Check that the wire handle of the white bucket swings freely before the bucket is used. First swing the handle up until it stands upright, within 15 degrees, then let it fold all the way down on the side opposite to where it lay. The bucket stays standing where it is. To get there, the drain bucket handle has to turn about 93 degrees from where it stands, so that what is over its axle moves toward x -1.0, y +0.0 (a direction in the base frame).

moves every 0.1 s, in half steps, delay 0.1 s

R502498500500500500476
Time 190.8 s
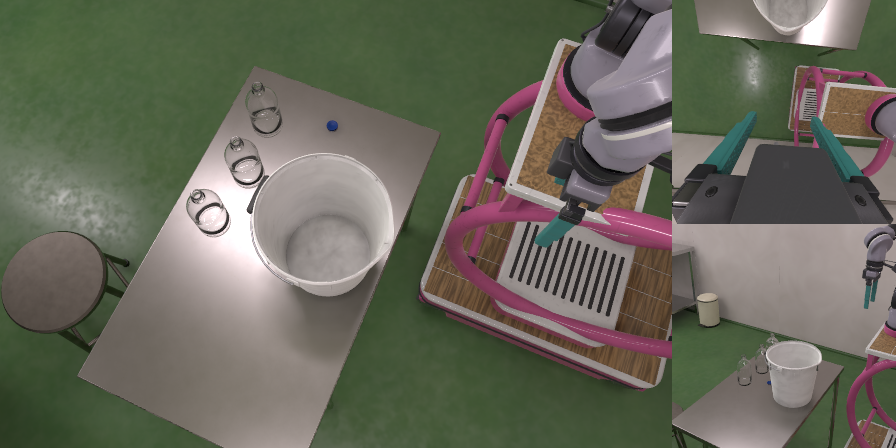C570 R563664317500600500538500592080e615586398

R489506506498496500500
R468520517494490503500
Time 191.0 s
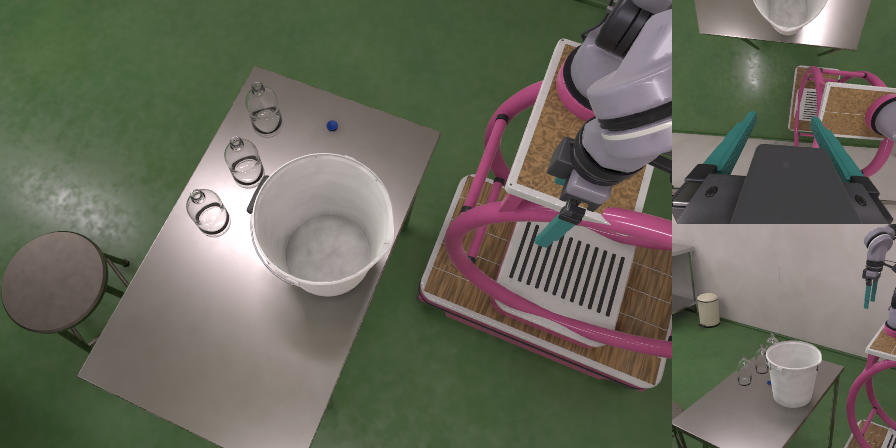C570 R563664317500600500538500593080e615586398

R445534527488482504500
R432542533486478504500
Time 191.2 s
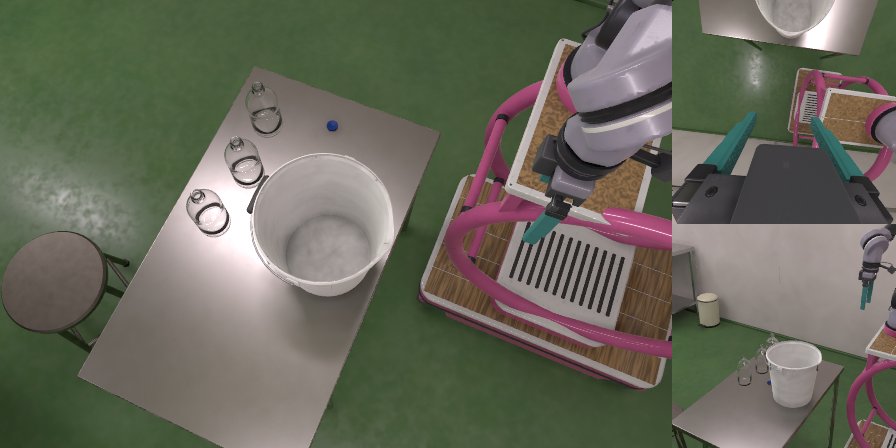C570 R558668319499600497533503594071e614586399

R423548538485476506500
R419550539483474507500
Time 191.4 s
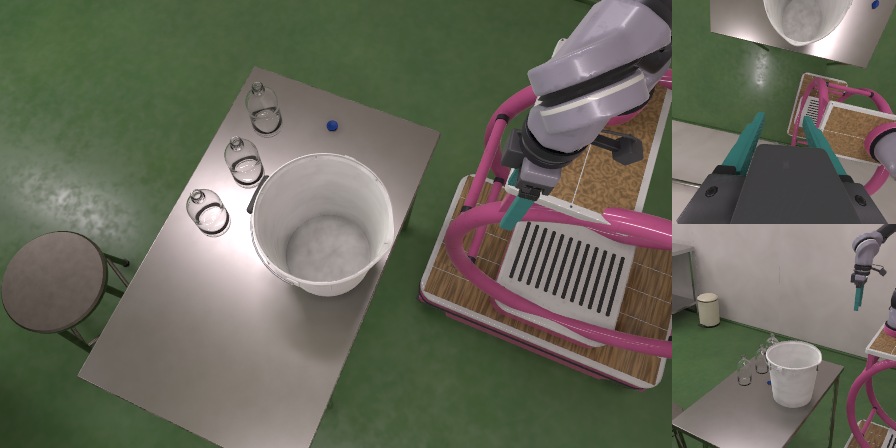C570 R550673323498600492524508597056e613585400

R417550539483474507500
R417550539485474506500
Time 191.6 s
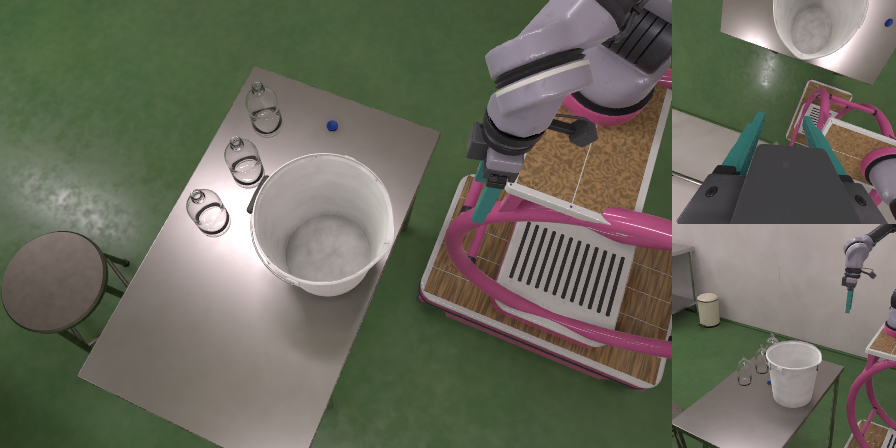C570 R541679328497599485514515598056e611586400

R419550539485472506500
R417550539483472507500
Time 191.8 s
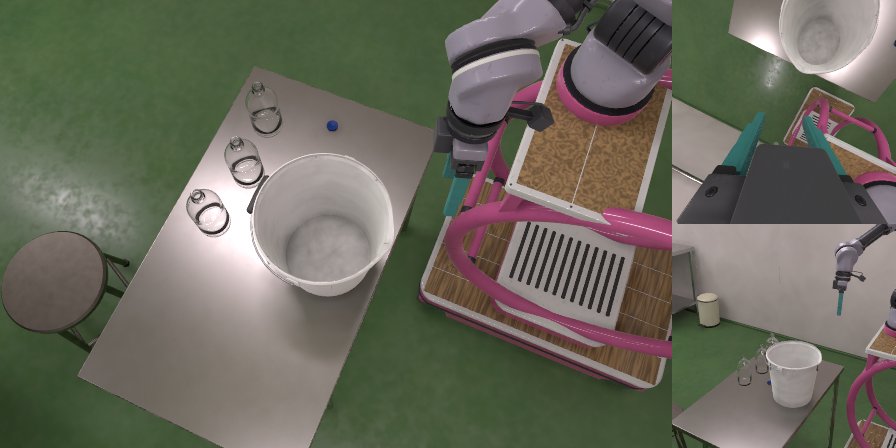C570 R532684332497598479504521598056e608586399

R419550539483474507500
R419550539485474506500
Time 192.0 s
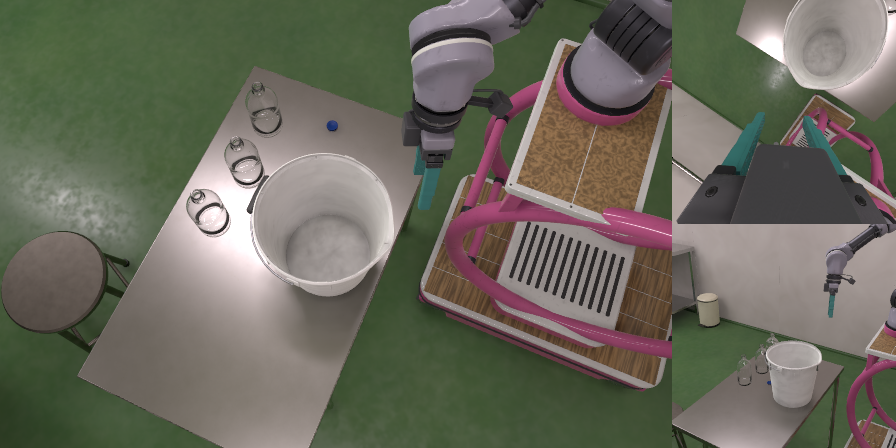C570 R522690336498596472493527596056e602588398

R419550539485474506500
R419550539483474507500
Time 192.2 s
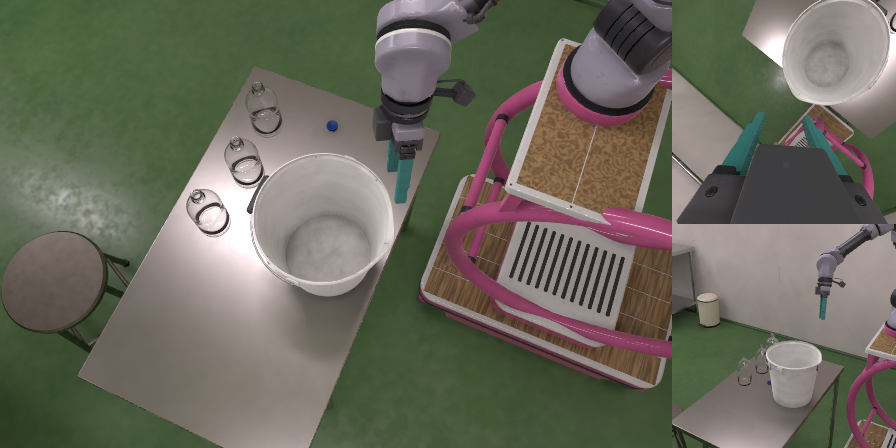C570 R513696341499594467483533593056e595590397

R421550539483472507500e415534503
R419550539485472506500
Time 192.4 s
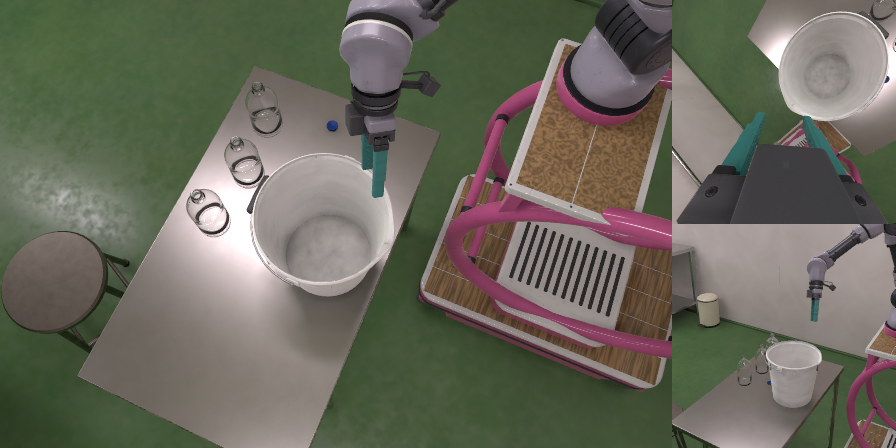C570 R504702345501592461473538588056e586593398

R421550537485474506500
R419550539483474507500
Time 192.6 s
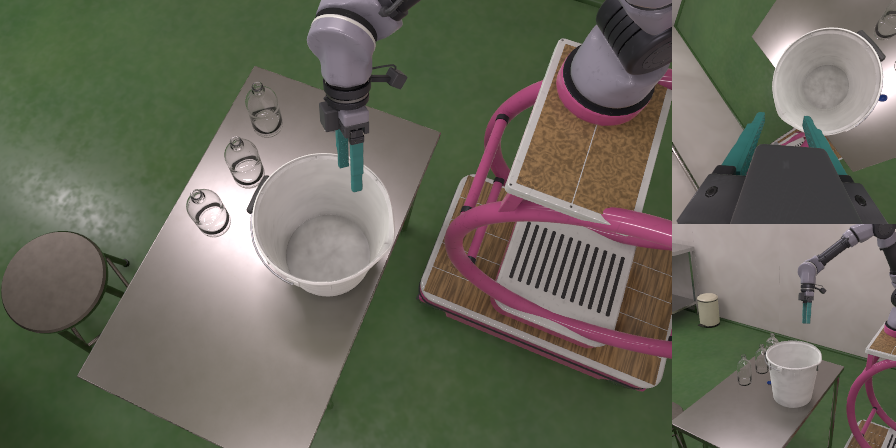C570 R495707349503590456464542583056e576597398

R419548539483474507500
R421548539483474507500
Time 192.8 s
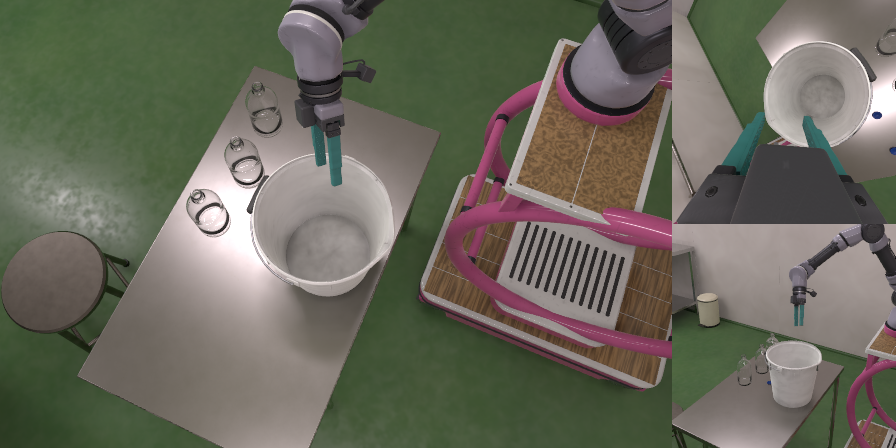C570 R486713354506587450455547576056e565603401

R423550536483472507500
R421550537485474506500
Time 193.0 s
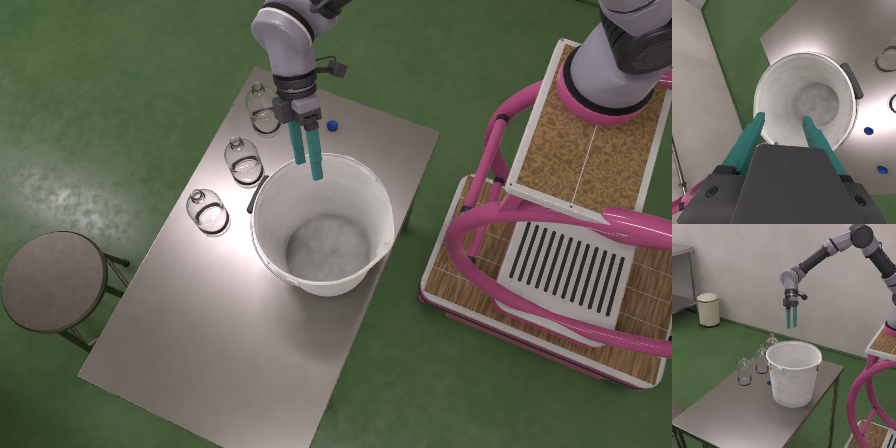C570 R477719358510583446446550568056e554611406

R421550537485474506500
R421550537483474507500e416606535
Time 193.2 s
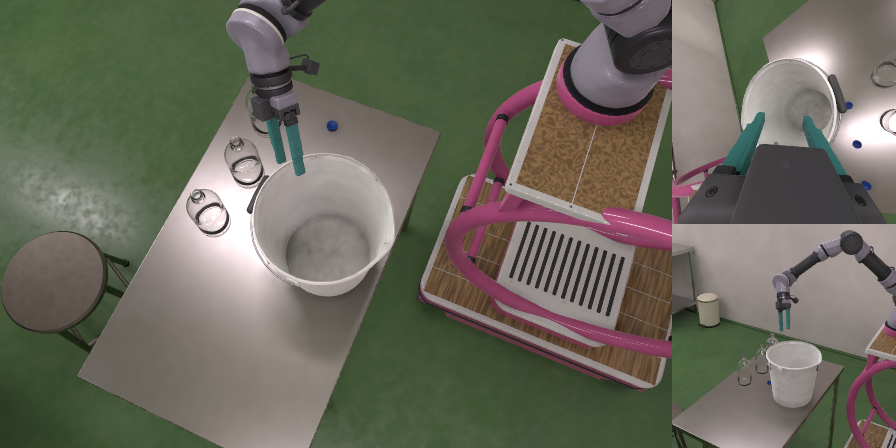C570 R468724362514581442438553559056e544620410

R420550535483474507500
R424546530485476506500
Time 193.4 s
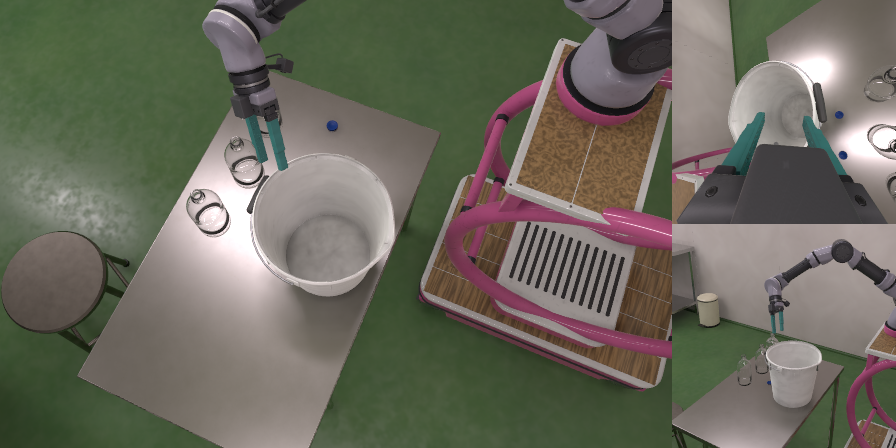C570 R459730366518577439432555548056e535632414

R435540526486480504500
R450530518490484504500
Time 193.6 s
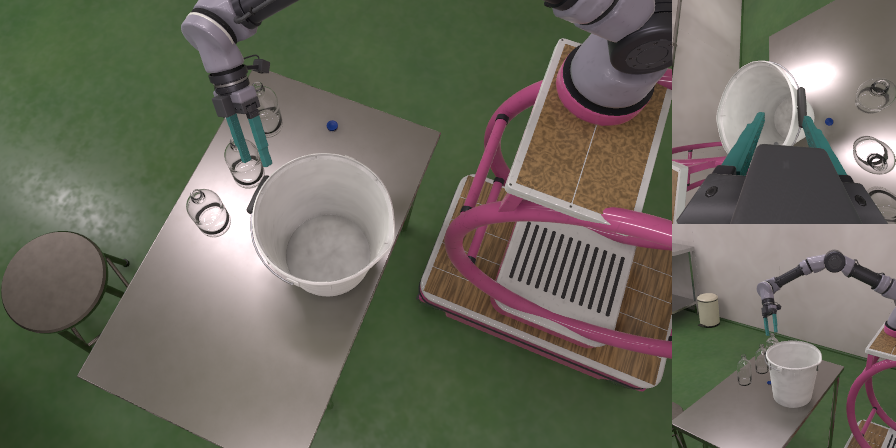C570 R451735370523574436427556539056e527646418

R469518511494490503500
hold
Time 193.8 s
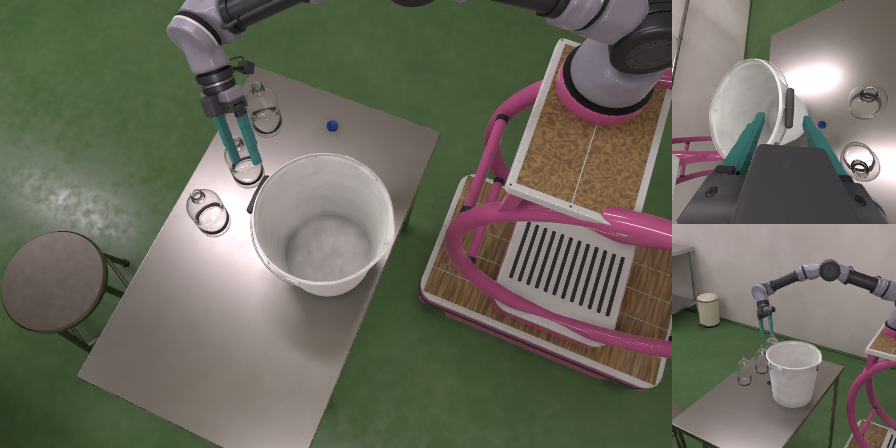C570 R446739372526572436424556533056e522659419

R500498500498500502500
hold
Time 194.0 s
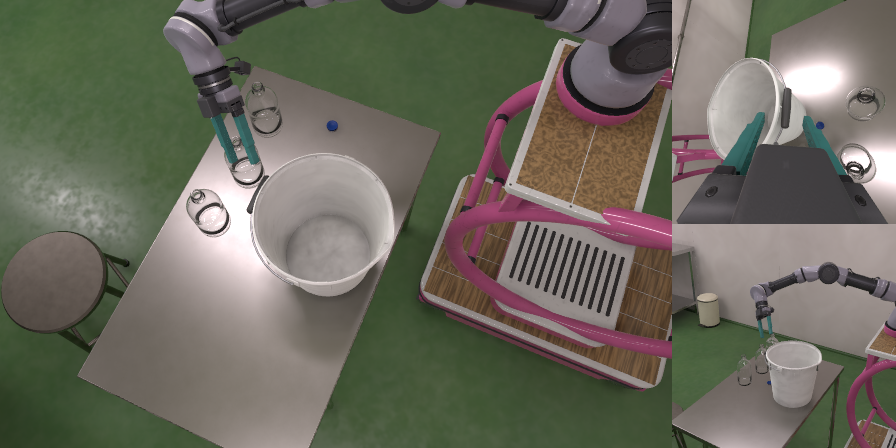C570 R445739372526572435424556532056e521663419

hold
R504506489
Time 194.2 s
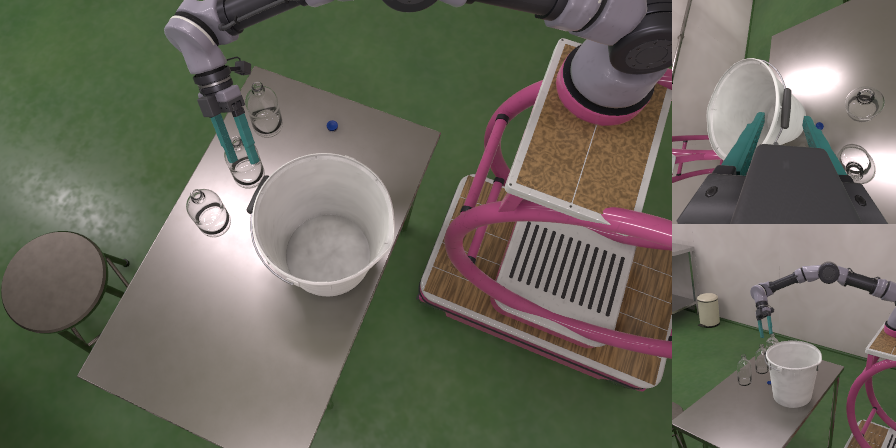C570 R445739372525572435423556532056e521662419

R510520476
R516536463500498500500
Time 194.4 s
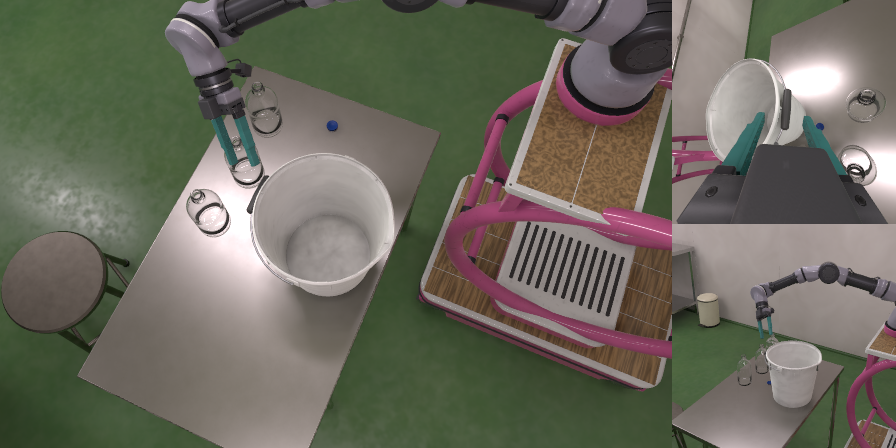C570 R445741370525572435423556532056e521662419

R521546456
R524548462
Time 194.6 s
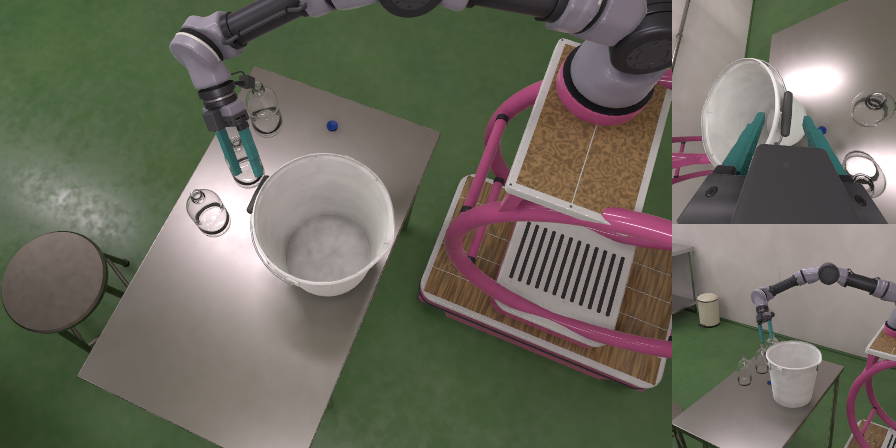C570 R447745366526571435423556531056e521663417

R524542472
R522534484
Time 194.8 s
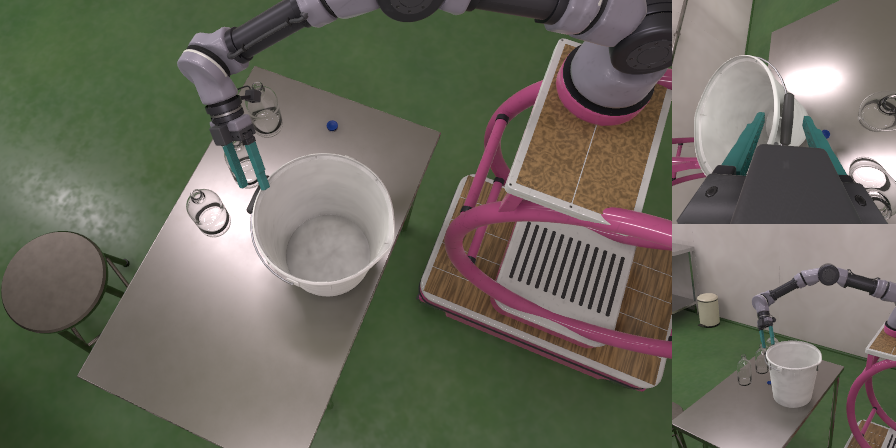C570 R450751362526572435423556531056e520664416

R519526491
R517516493
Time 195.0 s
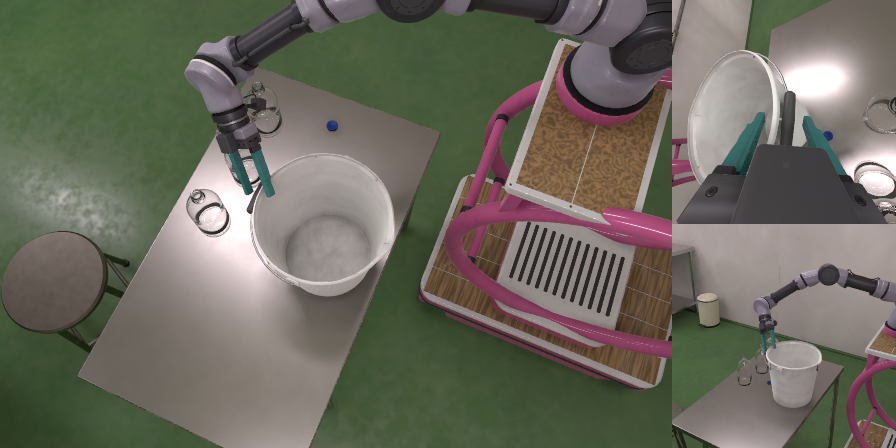C570 R452755361526571435423556531056e520664415

R519510493
R515498496
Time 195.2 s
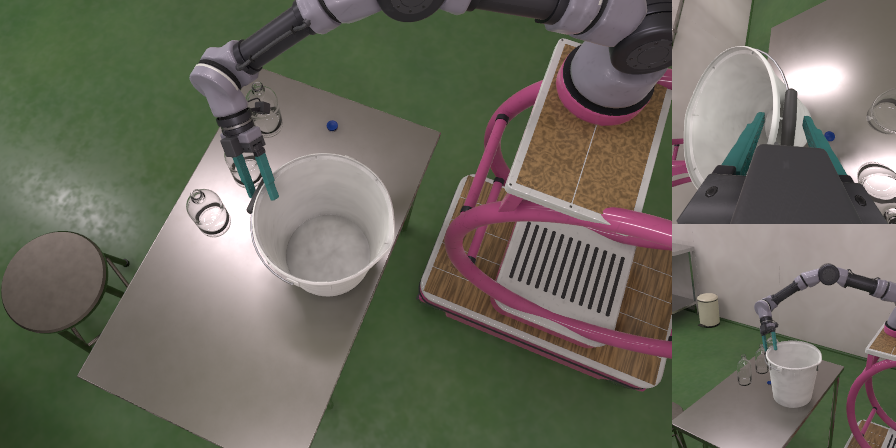C570 R454756360526571435423556531056e521663415

R508486499
R502474500
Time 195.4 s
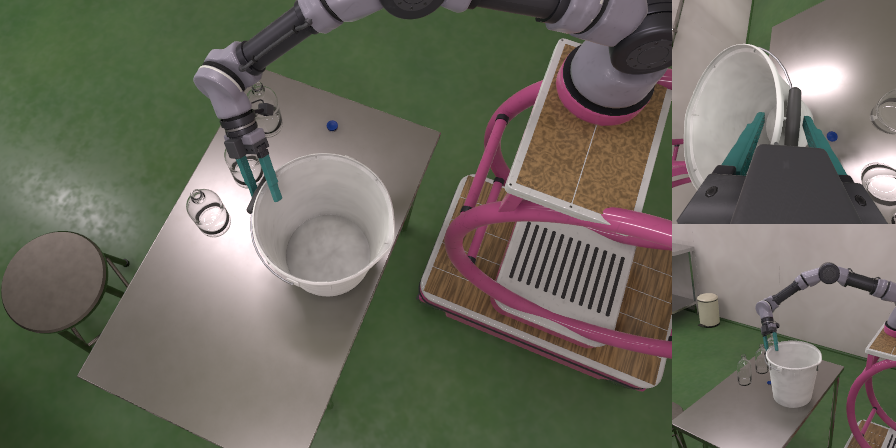C570 R455756360526571435423556531056e521662416

R500470500502498500500
R500462500
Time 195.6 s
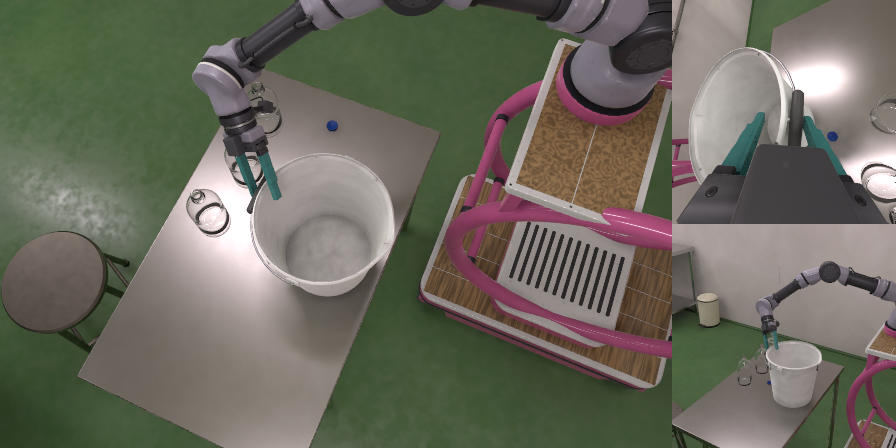C570 R455753360526572435423556531056e522660416

R502452500
R506440499502498500500
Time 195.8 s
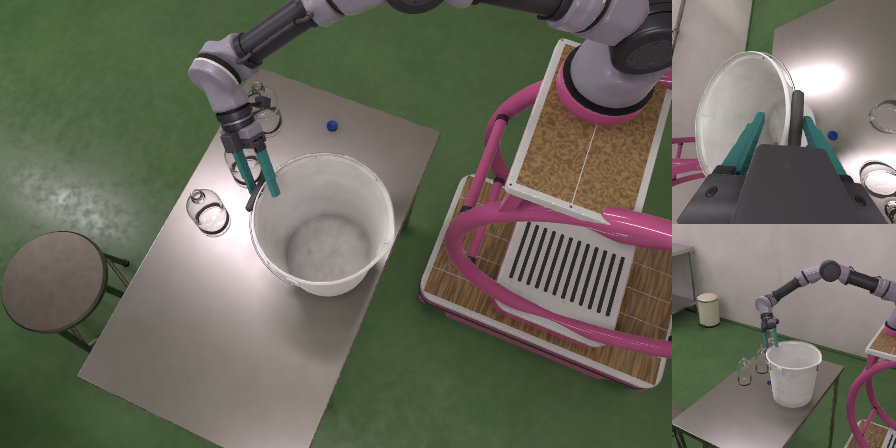C570 R454749360527572436423556531056e522658415

R512430496506496497500
R521420491510494498500e522444474
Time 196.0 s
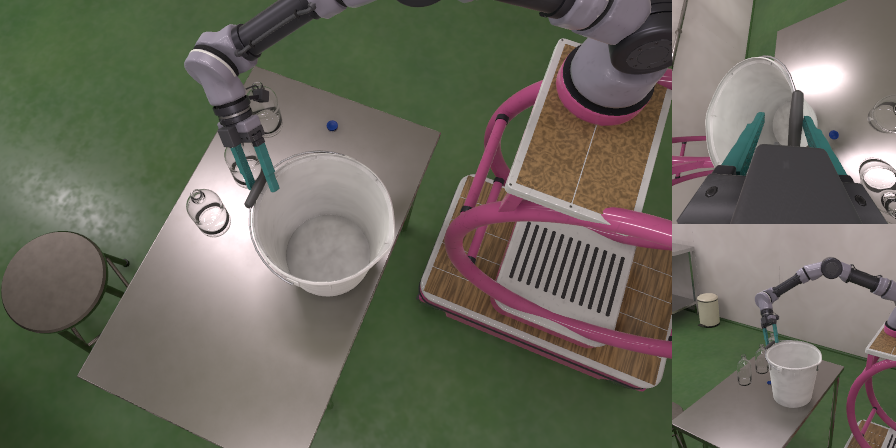C570 R455743360527573437423556531056e523655415

R532418487514492502500
R544426481520490509500
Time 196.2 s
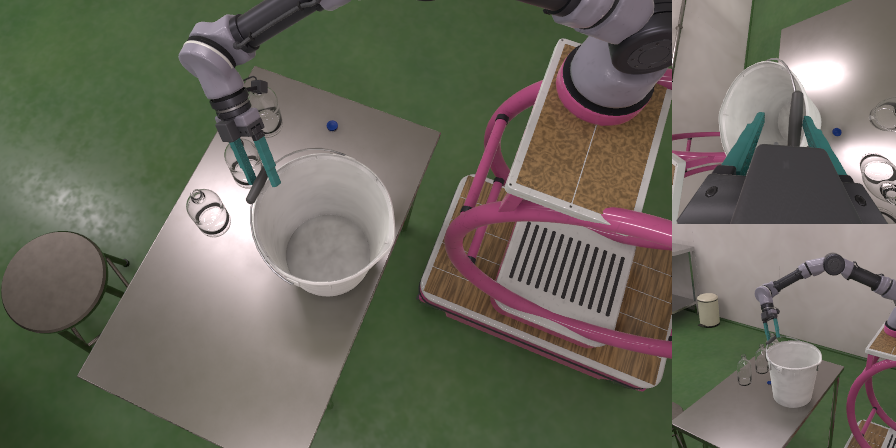C570 R457734358529575441422554532056e526649413

R550440480523490519500
R553450479526492524500
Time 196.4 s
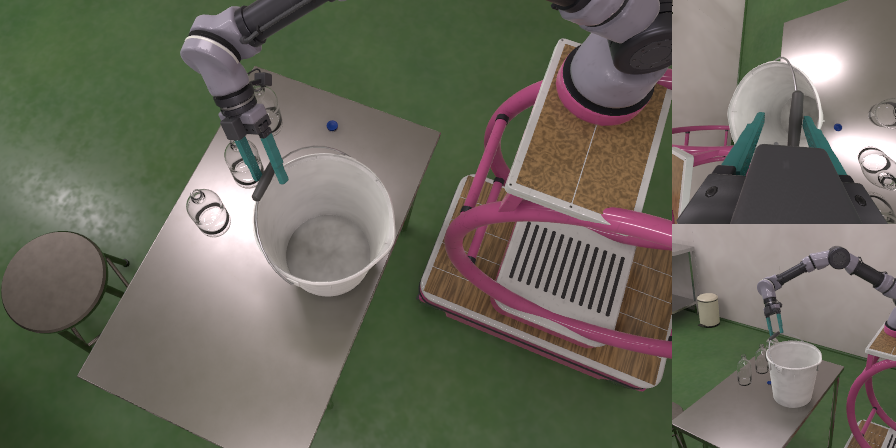C570 R462727356527581448419548533056e531639409

R555460479526494526500
R557468477526496526500
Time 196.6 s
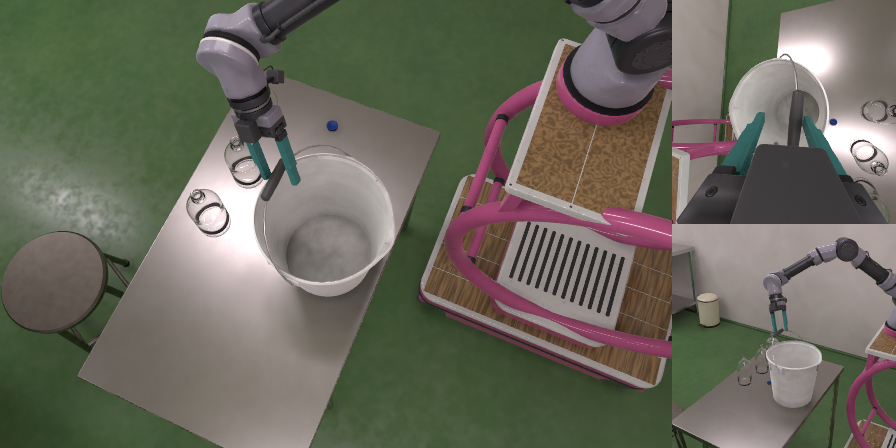C570 R468722354520588457414536535056e539628405

R559476477526496526500
R561484476524496527500
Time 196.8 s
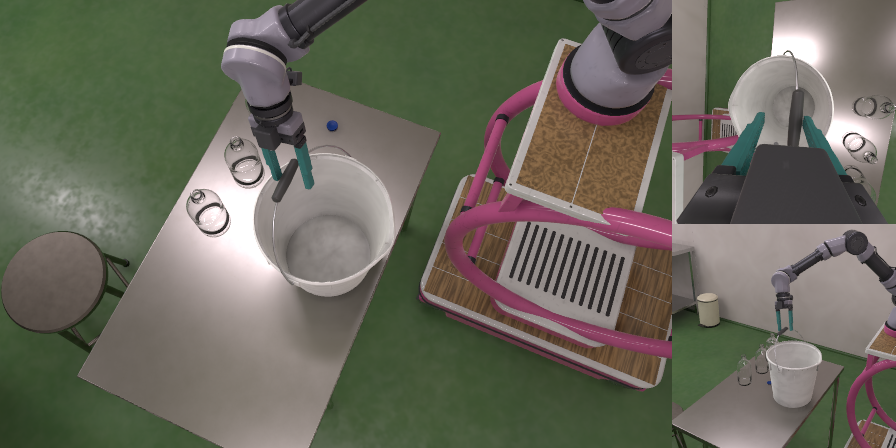C570 R474719352511593466410524537056e548618400

R561492478520498527500
R555496479516500522500
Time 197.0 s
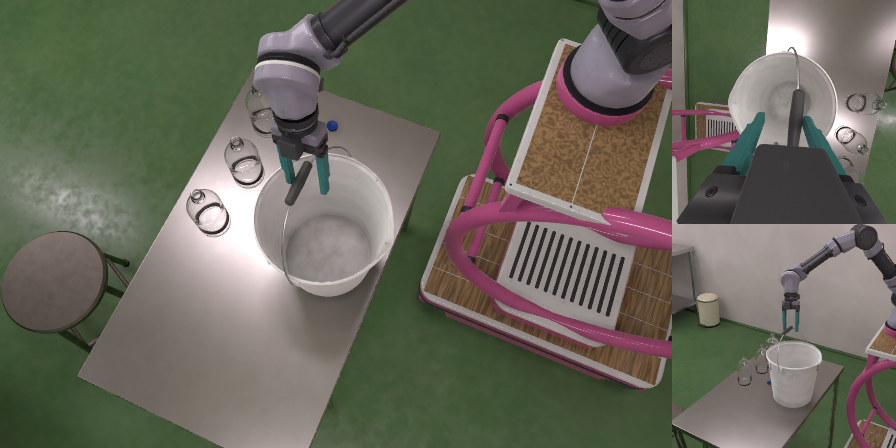C570 R480718349502597474408511537056e557610396

R542498483510500515500
R523502492505500507500
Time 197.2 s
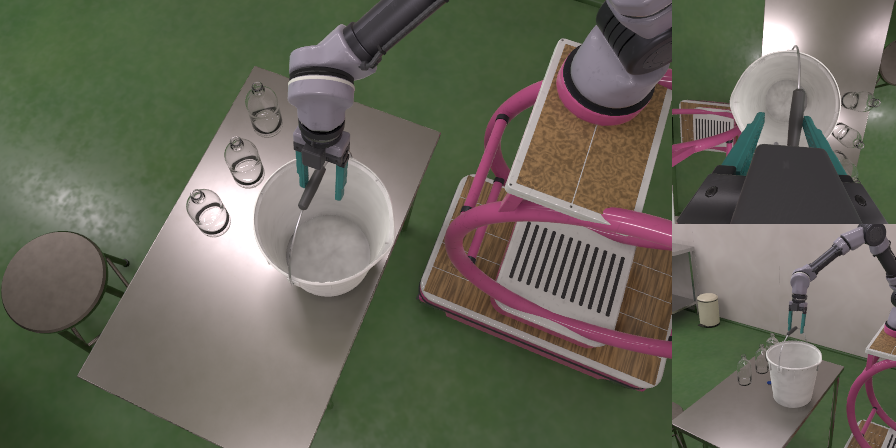C570 R486718347494598479407503537056e565605393

R506500499
hold
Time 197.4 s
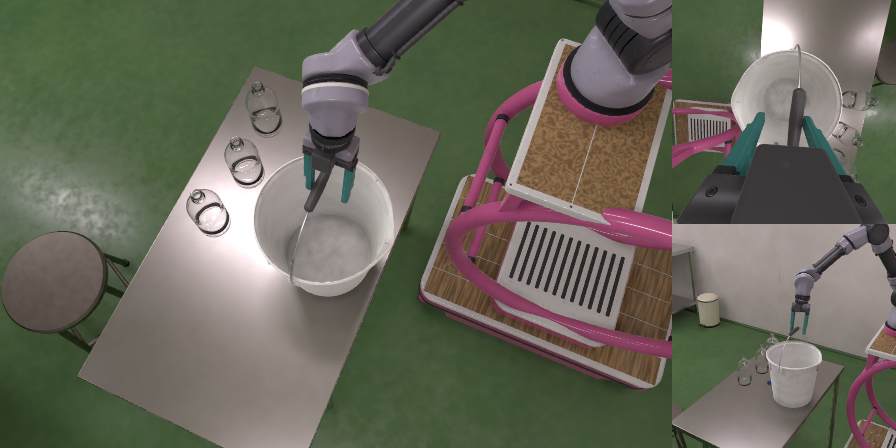C570 R488718346492598480407500537056e568603391

R500498500
hold
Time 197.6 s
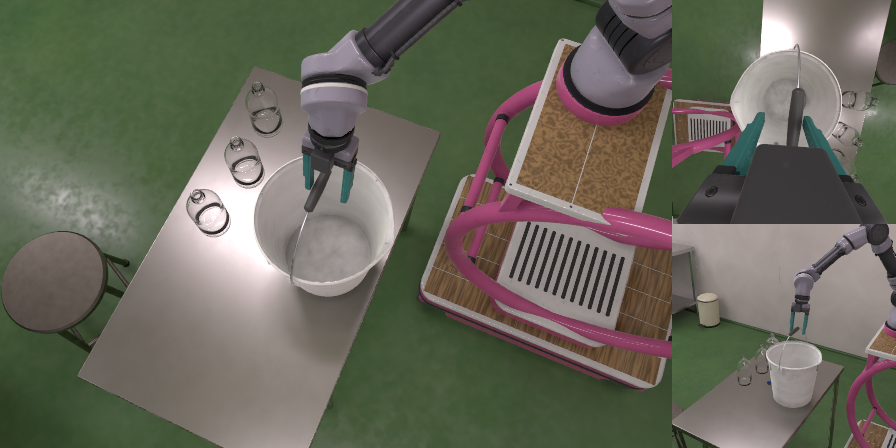C570 R487718346493598481407500537056e568603391

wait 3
R504496499
hold
hold
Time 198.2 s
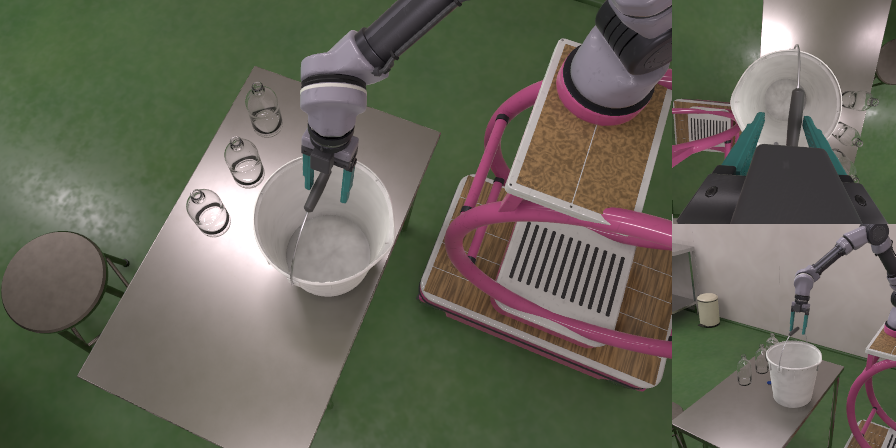C570 R487718346493598481407500537056e568603391

R504498499502500502500
R514500496505500507500
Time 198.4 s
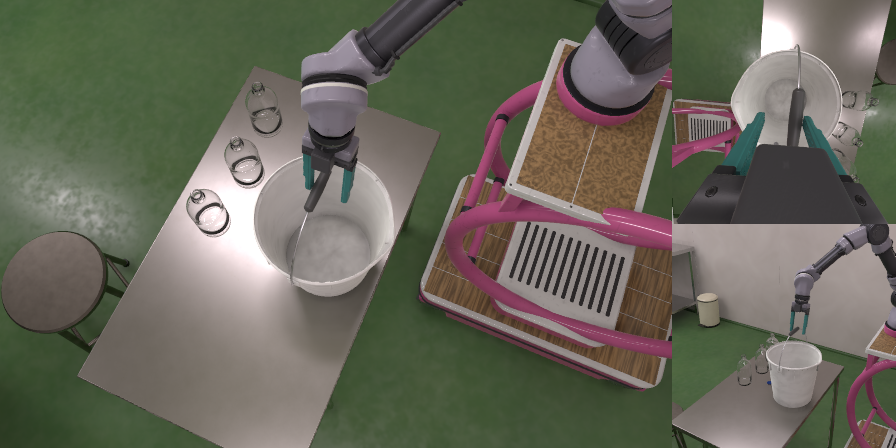C570 R487718346493598480407500537056e568603391

R526506488508500513500
R538518484513502518500
